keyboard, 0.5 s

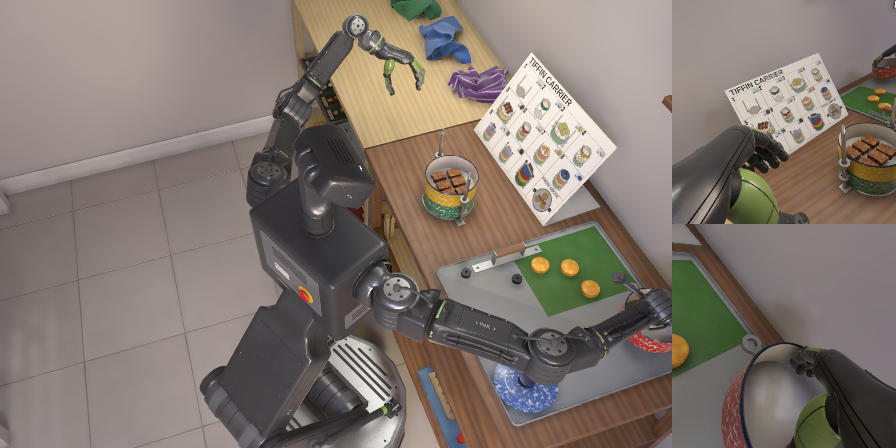R 708 1391 743, -1 100 0, 78 1 63, 96, tips 13 -9 122, 21 117 117, 4 113 120, -12 117 115, -27 111 97. L 155 1217 1406, 19 89 -42, -98 18 -6, 60, tips 15 -9 125, 21 -85 125, 4 -84 125, -12 -85 122, -27 -87 109. Base. Camera 2286, -3 80 60, 100 4 0

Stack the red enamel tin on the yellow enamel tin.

R> r6
